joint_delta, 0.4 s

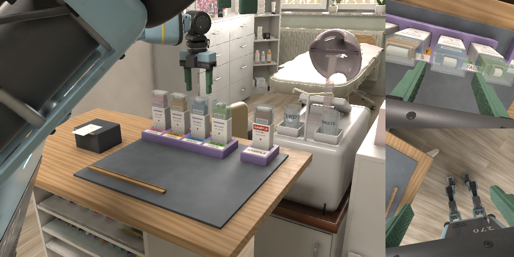R joints 154 -3 -83 55 -57 116 -112, 431 33 506, 0 0 -100, 0 -100 0, 110. L joints -39 116 54 47 106 -89 26, 491 676 207, 0 0 -100, 73 -69 0, 66. Torso joints 433. Base. Camera 288 -479 534, 14 92 -37, 99 -17 -4

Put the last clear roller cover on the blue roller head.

R500500500499500500499500 L656397485736426423639500 B500500500
